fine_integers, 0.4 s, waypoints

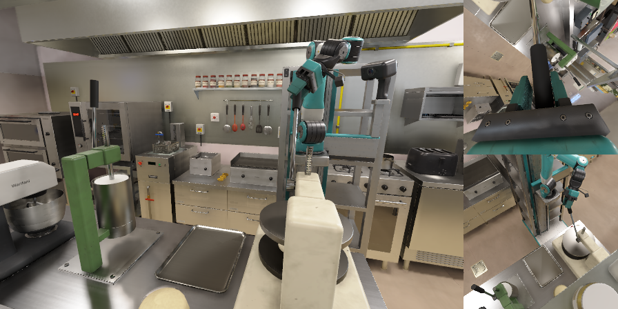R 563 -177 611, 32 -60 -73, 83 -20 52, 35. Camera 1373 -151 592, -93 -29 -24, -29 96 0
56342,-17735,61055,19869,13332,-1016,3490

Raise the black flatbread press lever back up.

61323,-17375,63774,19210,17106,-450,3468
